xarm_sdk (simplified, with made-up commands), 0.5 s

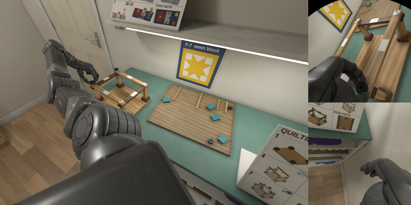R 277 -375 204, -25 4 -97, 95 -16 -26, 96, tips 15 -12 123, 21 106 124, 4 106 125, -13 107 122, -28 104 102. L -19 784 172, 0 -1 -100, -97 23 0, 20, tips 15 -29 124, 24 -64 126, 6 -65 126, -10 -42 56, -22 -41 51. Base. Head 62 46. Camera 27 73 618, 33 61 -72, 88 -47 0
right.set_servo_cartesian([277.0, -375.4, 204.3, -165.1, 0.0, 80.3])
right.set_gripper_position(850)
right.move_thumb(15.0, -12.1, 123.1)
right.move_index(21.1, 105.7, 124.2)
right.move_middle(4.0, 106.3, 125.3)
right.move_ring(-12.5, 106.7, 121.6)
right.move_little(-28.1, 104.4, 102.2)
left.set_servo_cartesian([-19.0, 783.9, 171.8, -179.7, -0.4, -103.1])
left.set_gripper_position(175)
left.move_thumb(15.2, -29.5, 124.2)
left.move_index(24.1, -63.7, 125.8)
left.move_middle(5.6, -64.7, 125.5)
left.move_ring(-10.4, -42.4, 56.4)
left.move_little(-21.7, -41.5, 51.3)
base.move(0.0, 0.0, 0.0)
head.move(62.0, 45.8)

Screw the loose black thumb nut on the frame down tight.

right.set_servo_cartesian([276.7, -375.6, 204.3, -165.1, -0.1, 80.3])
left.set_servo_cartesian([-18.2, 782.8, 173.1, -179.8, -0.6, -74.0])
left.set_gripper_position(219)
left.move_thumb(15.0, -26.5, 124.4)
left.move_index(24.1, -65.8, 125.6)
left.move_middle(5.6, -66.9, 125.5)
left.move_ring(-10.6, -42.6, 56.2)
left.move_little(-21.3, -41.5, 51.1)
base.move(0.0, 0.1, 0.0)
